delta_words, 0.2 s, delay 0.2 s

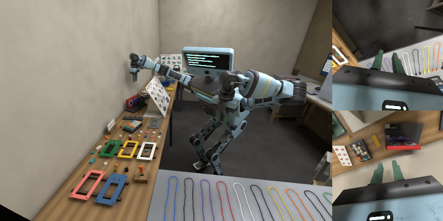R -298 400 1400, -6 100 2, -26 1 -96, 26. L 271 393 637, 1 100 1, 76 -1 -65, 26. Base. Camera 645, 0 46 89, 100 1 0

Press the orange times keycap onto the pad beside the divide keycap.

R right 24 up 20 near 111 tipnear 2 cw 17 tipright 4 L right 0 B500500500
